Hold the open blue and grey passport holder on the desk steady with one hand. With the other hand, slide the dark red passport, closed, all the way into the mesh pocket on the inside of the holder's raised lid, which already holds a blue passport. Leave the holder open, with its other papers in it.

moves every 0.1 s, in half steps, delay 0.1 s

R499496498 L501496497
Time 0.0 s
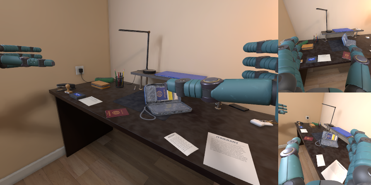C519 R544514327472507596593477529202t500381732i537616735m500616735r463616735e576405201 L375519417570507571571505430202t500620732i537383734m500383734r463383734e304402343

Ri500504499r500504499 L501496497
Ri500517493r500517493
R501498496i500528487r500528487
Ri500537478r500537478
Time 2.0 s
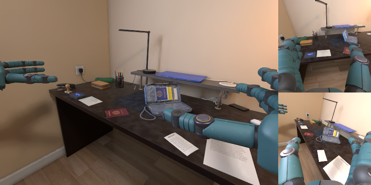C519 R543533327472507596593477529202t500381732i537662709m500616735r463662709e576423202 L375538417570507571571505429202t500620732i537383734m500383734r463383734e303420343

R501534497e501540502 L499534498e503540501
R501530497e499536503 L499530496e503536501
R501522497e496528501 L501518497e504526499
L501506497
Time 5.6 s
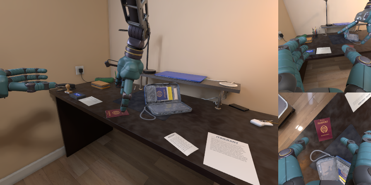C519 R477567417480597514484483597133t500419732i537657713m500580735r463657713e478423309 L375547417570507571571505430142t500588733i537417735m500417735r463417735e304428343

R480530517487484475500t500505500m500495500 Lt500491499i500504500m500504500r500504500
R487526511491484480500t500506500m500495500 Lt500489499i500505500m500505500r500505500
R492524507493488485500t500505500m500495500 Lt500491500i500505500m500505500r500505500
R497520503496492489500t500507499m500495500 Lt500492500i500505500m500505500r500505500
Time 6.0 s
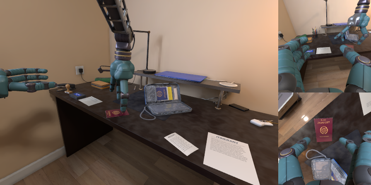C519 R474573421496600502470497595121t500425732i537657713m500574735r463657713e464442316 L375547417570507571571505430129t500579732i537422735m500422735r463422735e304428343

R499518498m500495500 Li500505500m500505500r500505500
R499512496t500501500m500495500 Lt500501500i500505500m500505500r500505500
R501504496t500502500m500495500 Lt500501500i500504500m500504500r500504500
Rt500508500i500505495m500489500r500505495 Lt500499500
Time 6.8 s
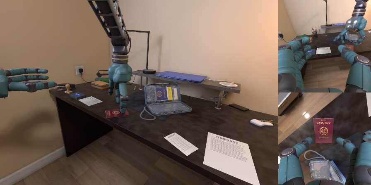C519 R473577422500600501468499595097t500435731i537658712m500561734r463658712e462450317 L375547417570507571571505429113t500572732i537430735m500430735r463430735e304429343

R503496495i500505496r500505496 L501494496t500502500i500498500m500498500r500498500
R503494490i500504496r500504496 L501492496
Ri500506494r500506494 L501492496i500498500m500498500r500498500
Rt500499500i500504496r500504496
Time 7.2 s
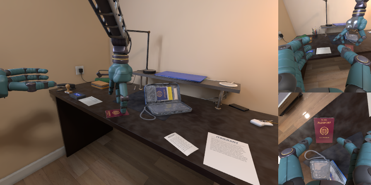C519 R474577421499600501468499595104t500433732i537661710m500565735r463661709e462449317 L375546417570507571571505429112t500571732i537430735m500430735r463430735e304428343

Ri500505495r500505495
Ri500504496r500504496
Rt500502500m500498500 L501496497
R503496497t500508500m500492500
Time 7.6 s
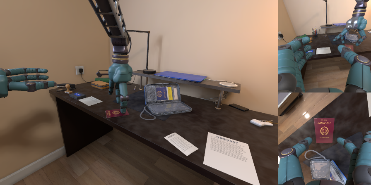C519 R473577421499600501468499595105t500432732i537660711m500565735r463660710e462449317 L375546417570507571571505429113t500572732i537430735m500430735r463430735e304428343

R504500499t500512500m500488500
R506506498t500501500m500498500
R507508496t500506500i500503498m500492499r500503498
R507508496t500503500i500505495m500496500r500505495
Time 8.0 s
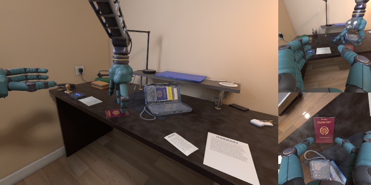C519 R474579421500600501468499595090t500439732i537659711m500557735r463659711e462450317 L375546417570507571571505429113t500572732i537430735m500430735r463430735e304428343

R503508497t500505500
R501510497t500502500i500503497m500497500r500503497
R501508497t500508499i500495504m500489498r500495504
R501510496t500501500i500501500m500499500r500501500
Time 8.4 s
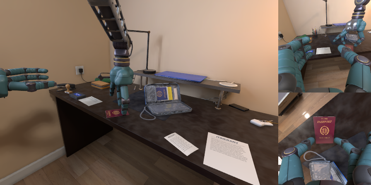C519 R475581422499600501468499595081t500443732i537663707m500552734r463663707e463453317 L375546417570507571571505429113t500572732i537430735m500430735r463430735e304428343

R501512496t500501500m500502500
R501512496m500506501
R501510497
hold
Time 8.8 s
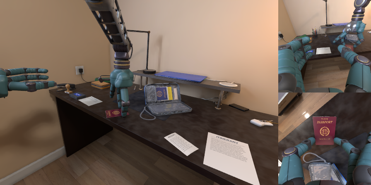C519 R475584422499600500468499595077t500446732i537664707m500551734r463664707e463456317 L375546417570507571571505429113t500572732i537430735m500430735r463430735e304428343

R501504496
hold
Rt500502500m500498500
Rt500507500m500493500
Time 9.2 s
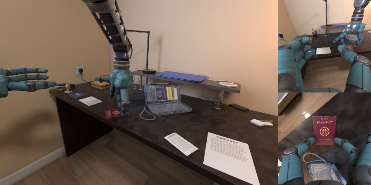C519 R475585422500600500468500595079t500445731i537664707m500552734r463664707e463457317 L375546417570507571571505429113t500572732i537430735m500430735r463430735e304428343

Rt500511500m500488500
Rt500511500m500488500
Rt500512500m500489500
Rt500510500m500495500
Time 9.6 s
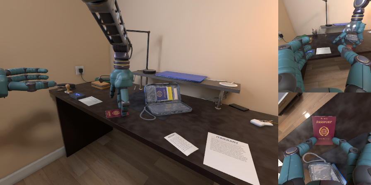C519 R475584422500600500468500595061t500453732i537664707m500542734r463664707e463457317 L375546417570507571571505429113t500572732i537430735m500430735r463430735e304428343

Rt500504500m500501500
Rt500501500m500496499
Rt500506498i500495505m500487497r500495505
Rt500511497i500490508m500479494r500490508
Rt500514496i500490508m500476493r500490508
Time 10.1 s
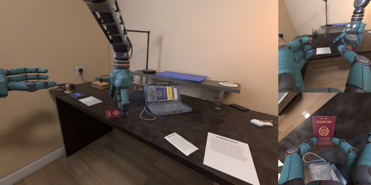C519 R475584422500600500468500595057t500456732i537663707m500541735r463663707e463457317 L375546417570507571571505429113t500572732i537430735m500430735r463430735e304428343

Ri500490508r500490508
Ri500490507r500490507
Ri500490507r500490507
Ri500489507r500489507
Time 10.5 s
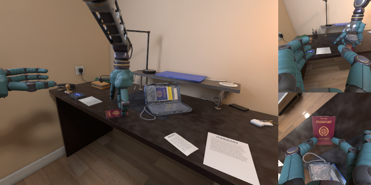C519 R475584422500600500468499595057t500456732i537652716m500541735r463652716e463457317 L375546417570507571571505429113t500572732i537430735m500430735r463430735e304428343

R500504494i500489507r500489507 L503496497t500498500i500502500m500502500r500502500
R500496494i500489506r500489506 L519496500501502504500t500497500
R501486496i500489506r500489506 L539498504502506506500t500489499i500506500m500506500r500506500
R505472496503498501500i500491505r500491505 L564498508501508508500t500496500i500504500m500504500r500504500
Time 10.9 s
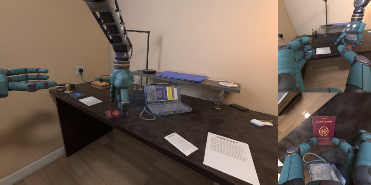C519 R475584422500600500468499595057t500456731i537639725m500541735r463639725e463456317 L376546417570507571571505429112t500571732i537431735m500431735r463431735e304428343

R509458497506498500500i500491504r500491504 L579500509502508512500t500495500i500505500m500505500r500505500
R518450498513500500500 L593500507503510514500t500497500i500505500m500505500r500505500
R527446497520502502500e503404484 L596502503501512515500t500496500i500505500m500505500r500505500
R545440495524502502500 L602502503501512515500t500495500i500505500m500505500r500505500
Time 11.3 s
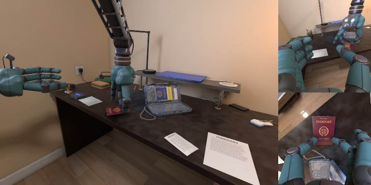C519 R477578422499600505467495594057t500456731i537626732m500541735r463626732e463444316 L393547419574512566565512425099t500564732i537437735m500437735r463437735e311426348

R563434493528500503500 L607502504501512516500t500495500i500505500m500505500r500505500
R577436495530500502500 L611502503501512516500t500495500i500505500m500505500r500505500
R585444496528502503500 L612504500501512516500t500495500i500505500m500505500r500505500
R589454500527502504500 L609506499501510516500t500495500i500505500m500505500r500505500
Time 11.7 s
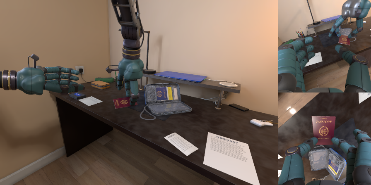C519 R489566423498596527468474591057t500456731i537625732m500541735r463625732e471419309 L415549421579518559556519419089t500559732i537442735m500442735r463442735e322424355

R592458503527500504500 L609508499501510516500t500495500i500505500m500505500r500505500
R594466502526500502500 L611508498501512516500t500495500i500505500m500505500r500505500
R594470504526502502500 L611508496501512516500t500495500i500505500m500505500r500505500e563494525
R594476508525502504500 L609508497501510516500t500495500i500505500m500505500r500505500
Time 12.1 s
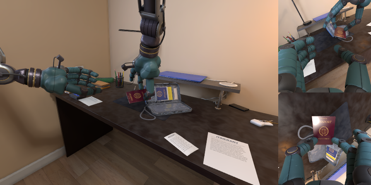C519 R508558424496589546469456584057t500456731i537625732m500541735r463625732e492409300 L439552421581526553546527415078t500554732i537448735m500448735r463448735e335422361

R597478512527500506500 L606508496501510516500t500494500i500506500m500506500r500506500
R596482516527500506500 L608510495501512516500i500505500m500505500r500505500
R595488519528500503500e628566448 L606510496501512516500t500495500i500506500m500506500r500506500
R586494524528500503500e620584449 L600512496501512515500t500495500i500505500m500505500r500505500
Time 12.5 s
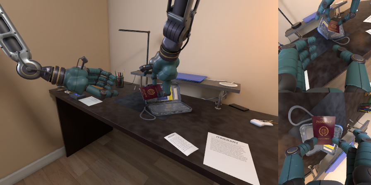C519 R528554428495579561470440575057t500456732i537625732m500541735r463625732e518413290 L463555421582534546536532412066t500548732i537454735m500454735r463454735e350421366

R580500526529500505500e621606444 L592512496501510515500t500495500i500505500m500505500r500505500
R578504531529500505500e617630441 L590514497501510516500t500495500i500505500m500505500r500505500
R576510538533500504500e612660439 L596514497504512518500t500495500i500505500m500505500r500505500
R573516547535502505500 L600520496504512518500t500492500i500505500m500505500r500505500
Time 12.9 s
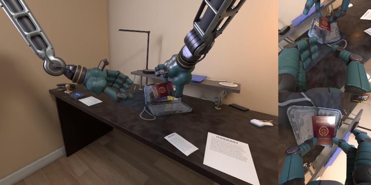C519 R544554435494567574471428562057t500456732i537625732m500541735r463625732e540430280 L483559421582542539524536410055t500543732i537460735m500460735r463460735e365421369

R561524549535502505500 L603526499503514520500t500495500i500505500m500505500r500505500e592514509
R546526548531502504500 L601528500503516522500t500493500i500505500m500505500r500505500e589516506
R528522539522502503500 L589528502503514522500i500505500m500505500r500505500e582520504
R513518532513502502500 L573528503505512520500t500495500i500505500m500505500r500505500e573522503
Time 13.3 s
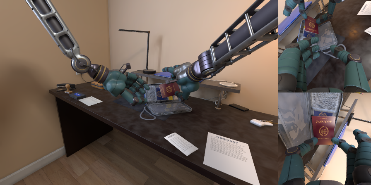C519 R556557445492552585472417549057t500456732i537625732m500541735r463625732e553461273 L503565421580551532510540409043t500537732i537465735m500465735r463465735e382423371

R501512521 L554526503503510516500t500495500i500505500m500505500r500505500e556528504
R496508514 L537522502503508509500t500495500i500505500m500505500r500505500e541524503
L520514502502502506500t500499500i500501500m500501500r500501500e528522503
L511508501t500492498i500504499m500504499r500504499e518518502
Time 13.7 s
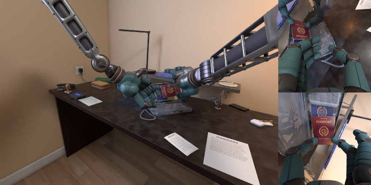C519 R560561451492546588473414543057t500456732i537625732m500541735r463625732e551472275 L519573421575561524495542409030t500530732i537472735m500472735r463472735e393428372

Lt500498500i500502500m500502500r500502500e511514502
R499496496 Lt500493498i500504499m500504499r500504499
Lt500487495i500508498m500508498r500508498
Lt500498500i500501500m500501500r500501500
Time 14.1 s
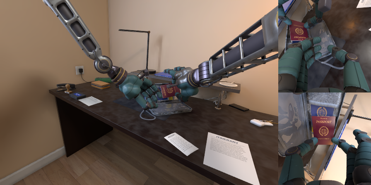C519 R559561452493546589474413542057t500456732i537625732m500541735r463625732e551473275 L520574422575562525495542409023t500526731i537475734m500475734r463475734e395429372

Lt500505502i500498501m500498501r500498501
L499496498
R499496498
R497496499 L497496499
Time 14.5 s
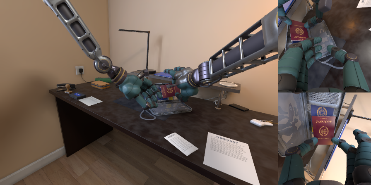C519 R559561452493546589474413542057t500456732i537625732m500541735r463625732e551473275 L520574422575562525495542409021t500525731i537476734m500476734r463476734e395429372

hold
L499496498
hold
hold
R498498501t500512497i500499500m500479494r500499500 L501502496
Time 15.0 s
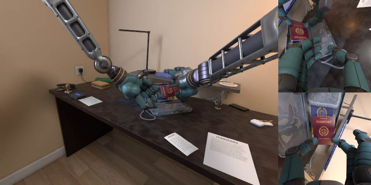C519 R559561452493546589474413542057t500456732i537625732m500541735r463625732e550474275 L519574422575562525495542409024t500527732i537475735m500475735r463475735e395429372

R497502503500496500500m500481495 L501510496
R495506504500494500500t500510497m500482495 L501518496497500499500
R495506504497494499500t500510498 L498518494
R493508504497496499500m500483496 L498518494
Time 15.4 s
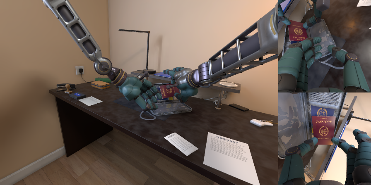C519 R558563453490546588473413542057t500456731i537624732m500541735r463624732e549475276 L520577422575562525495542409024t500527732i537475735m500475735r463475735e395431372

R488506508500498500500t500509498m500484496 L500512494
R486508509501498502500 L501510496
R484506508m500485496 L501508497
R484502503 L501506497
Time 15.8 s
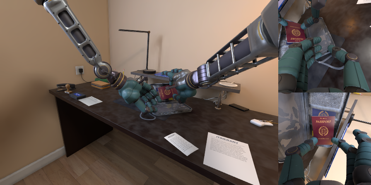C519 R556565455488547588471414542057t500456732i537624732m500540735r463624732e545477280 L519580421575561524496541409024t500527732i537475735m500475735r463475735e396434373

R484498497500500500500
R485496494
R487494494
R485494494 Lt500502501
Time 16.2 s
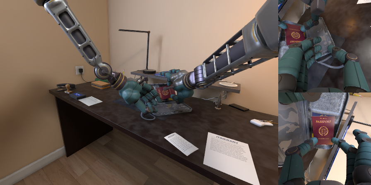C519 R553566456487547588471414542057t500456732i537624732m500540735r463624732e545477280 L520581421575561524496541409023t500526731i537475735m500475735r463475735e396435373

R485492494
R485496494499500503500
R485500492500500506500 Lt500503502
R480506490499500511500 Lr500501500
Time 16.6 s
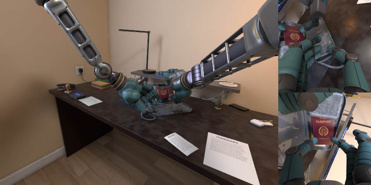C519 R550565455488547587472414542057t500456732i537624732m500540735r463624732e546476279 L520581421575561524496541409023t500526731i537475735m500475735r463475735e396435373

R478508486498502513500
R473506488498502513500
R466506486498500513500 Lt500504501
R464506487499498511500
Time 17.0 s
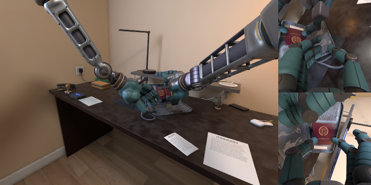C519 R546567453485547587479412543057t500456732i537624732m500540735r463624732e547477278 L520581421575561524496541409023t500526732i537475735m500475735r463475735e396435373

R466504488501496508500
R471502489 L499504496t500504501
R475498489499498503500
R480498490 Lt500505501
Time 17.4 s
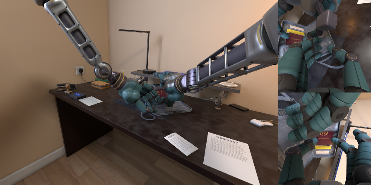C519 R538569451481546587485411544057t500456732i537624732m500541735r463624732e549478276 L520581421575561524496541409023t500527732i537475735m500475735r463475735e396435373

R485498492
R490498495
hold
R497498497
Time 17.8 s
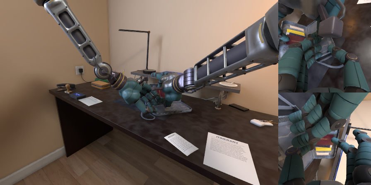C519 R535569450481546586485412544055t500457732i537624732m500540734r463624732e549478275 L520581421575561524496541409023t500527732i537475735m500475735r463476734e396435373

Lr500499500
hold
Lt500504502
hold
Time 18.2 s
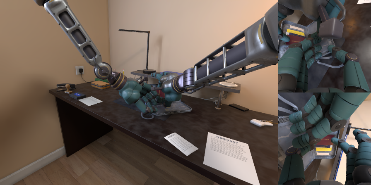C519 R534569450481546586485412544055t500457732i537624732m500540735r463624732e549478275 L520581421575561524496541409024t500527732i537475735m500475735r463476734e396435373

Lt500505502
hold
hold
hold
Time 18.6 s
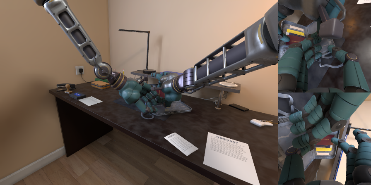C519 R534569450481546586485412544055t500457732i537624732m500540735r463624732e549478275 L520581421575561524496541409023t500527732i537475735m500475735r463475734e396435373

Lr500499501
hold
hold
hold
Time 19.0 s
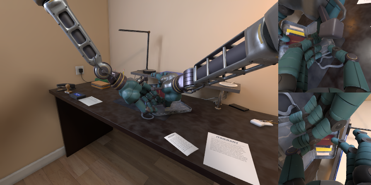C519 R534569450481546586485412544055t500457732i537624732m500540734r463624732e549478275 L520581421575561524496541409024t500527732i537475735m500475735r463475735e396435373

hold
hold
hold
hold
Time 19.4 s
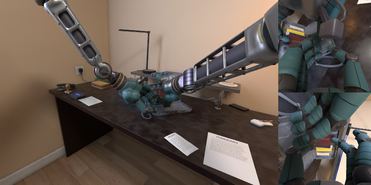C519 R534569450481546586485412544054t500457732i537624732m500539734r463624732e549478275 L520581421575561524496541409024t500527732i537475735m500475735r463476735e396434373

hold
hold
hold
hold
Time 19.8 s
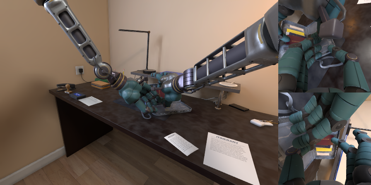C519 R534569450481546586485412544054t500457732i537624732m500539734r463624732e549478275 L520581421575561524496541409024t500527732i537475735m500475735r463476735e396434373

hold
hold
hold
hold
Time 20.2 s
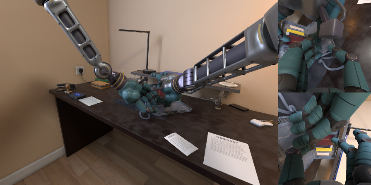C519 R534569450480546586485412544054t500457732i537624732m500539734r463624732e549478275 L520581421575561524496541409024t500527732i537475735m500475735r463476735e396434373

hold
Lr500498500
hold
hold
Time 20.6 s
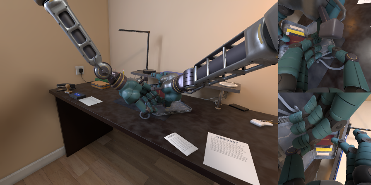C519 R534569450480546586485412544054t500457732i537624732m500539734r463624732e549478275 L520581421575561524496541409024t500527732i537475735m500475735r463476735e396434373

hold
Lr500501500
hold
hold
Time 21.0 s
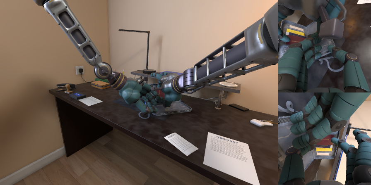C519 R534569450480546586485412544054t500457732i537624732m500539734r463624732e549478275 L520581421575561524496541409024t500527732i537475735m500475735r463474735e396435373

hold
Lt500505501r500501500
hold
hold
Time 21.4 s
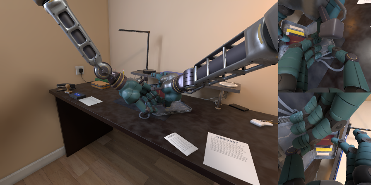C519 R534569450480546586485412544054t500457732i537624732m500539734r463624732e549478275 L520581421575561524496541409024t500527732i537475735m500475735r463474735e396435373

Lt500505501r500501500
hold
Lr500501500
hold
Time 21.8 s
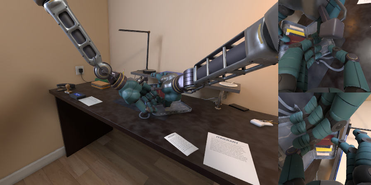C519 R534569450480546586485412544054t500457732i537624732m500539734r463624732e549478275 L520581422575561524496541409024t500528732i537475735m500475735r463475735e396435373

Lr500501500
hold
Lt500504502
hold
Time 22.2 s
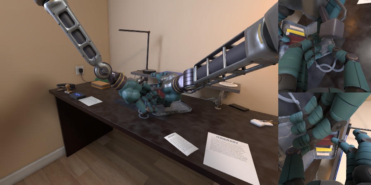C519 R534569450480546586485412544054t500457732i537624732m500539734r463624732e549478275 L520581422575561524496541409024t500528732i537475735m500475735r463475735e396435373

hold
hold
hold
hold
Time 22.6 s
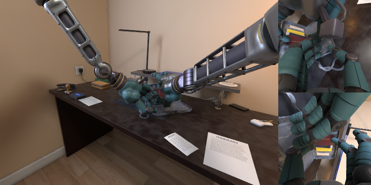C519 R534569450480546586485412544054t500457732i537624732m500539734r463624732e549478275 L520581421575561524496541409024t500528732i537475735m500475735r463475735e396435373

hold
hold
Lt500504501
Lr500502499
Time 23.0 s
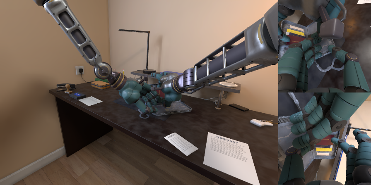C519 R534569450480546586485412544054t500457732i537624732m500539734r463624732e549478275 L520581421575561524496541409024t500528732i537475735m500475735r463475735e396435373

hold
hold
Lt500503502
Lr500501500
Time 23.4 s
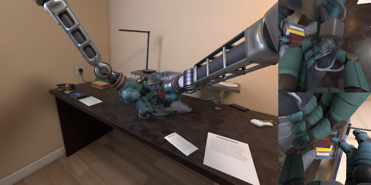C519 R534569450480546586485412544054t500457732i537624732m500539734r463624732e549478275 L520581421575561524496541409024t500528732i537475735m500475735r463475734e396435373

hold
hold
Lt500504501
hold
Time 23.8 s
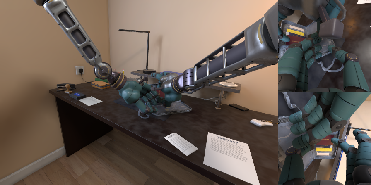C519 R534569450480546586485412544054t500457732i537624732m500539734r463624732e549478275 L520581421575561524496541409023t500527732i537475735m500475735r463476734e396435373

hold
hold
hold
hold
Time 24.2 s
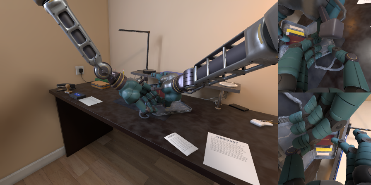C519 R534569450480546586485412544054t500457732i537624732m500539734r463624732e549478275 L520581421575561524496541409024t500527732i537475735m500475735r463476734e396435373

hold
hold
hold
Lr500500501
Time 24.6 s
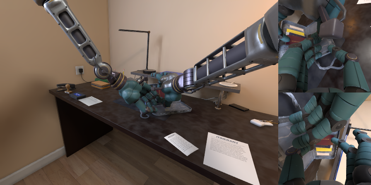C519 R534569450480546586485412544054t500457732i537624732m500539734r463624732e549478275 L520581421575561524496541409024t500527732i537475735m500475735r463476734e396435373

Lt500504500r500500501
hold
Lr500499500
hold
